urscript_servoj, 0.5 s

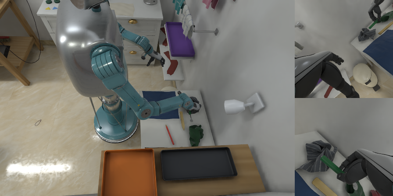R joints 25 18 -20 65 8 -48 27, 548 -296 101, 0 0 -100, 98 -18 0, 11, tips 15 32 124, 21 58 126, 4 59 125. L joints 16 28 -51 117 1 -76 47, 384 101 192, 0 0 -100, -98 18 0, 96, tips 15 12 123, 21 -106 124, 4 -106 125. Torso joints 420. Base. Camera 58 -667 1079, 19 48 -86, 97 -24 8
servoj([0.4361, 0.3202, -0.3510, 1.1400, 0.1400, -0.8318, 0.4697]) # right
rq_move(226) # right
set_thumb([0.015, 0.032, 0.124]) # right
set_index([0.021, 0.058, 0.126]) # right
set_middle([0.004, 0.059, 0.125]) # right
servoj([0.2839, 0.4815, -0.8816, 2.0380, 0.0254, -1.3262, 0.8237]) # left
rq_move(0) # left
set_thumb([0.015, 0.012, 0.123]) # left
set_index([0.021, -0.106, 0.124]) # left
set_middle([0.004, -0.106, 0.125]) # left
set_torso([0.420])
set_base([0.000, 0.000, 0.0000])

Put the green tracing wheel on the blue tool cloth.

servoj([0.0992, 0.2816, -0.3505, 1.5875, -0.0937, -0.9874, 0.6471]) # right
rq_move(255) # right
set_thumb([0.017, 0.050, 0.119]) # right
set_index([0.020, 0.046, 0.121]) # right
set_middle([0.004, 0.054, 0.123]) # right
servoj([0.2845, 0.4816, -0.8816, 2.0389, 0.0254, -1.3275, 0.8235]) # left
set_base([0.000, 0.000, -0.0001])
